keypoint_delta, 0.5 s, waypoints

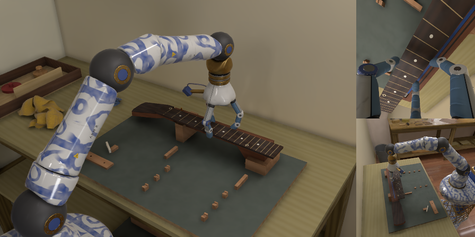R 88 662 1003, -1 100 0, 61 1 79, 68, tips 0 -46 146, 34 20 146, -35 21 146. Base. Camera 777, -2 53 85, 100 5 0

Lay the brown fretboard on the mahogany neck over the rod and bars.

R535506527510500513490499491t500512498i497492498m505490498 B500500500
